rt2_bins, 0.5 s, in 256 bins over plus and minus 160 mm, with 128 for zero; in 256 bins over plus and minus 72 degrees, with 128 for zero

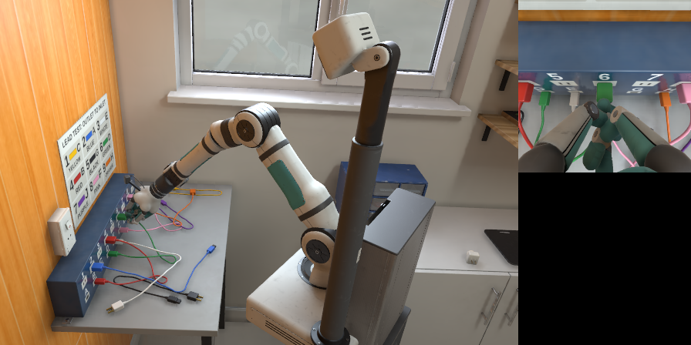R 762 123 94, 56 43 -71, -9 -81 -57, 12, tips 0 24 108, -23 9 81, -1 9 137, 5 -8 128, -9 2 136. Base. Camera -285 824 944, 51 -72 -48, -80 -60 5

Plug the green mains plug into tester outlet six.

0 126 127 129 128 128 128 223 128 128 128 128 128 128 142 138 140 128 128 128 114 121 140 127 128 128
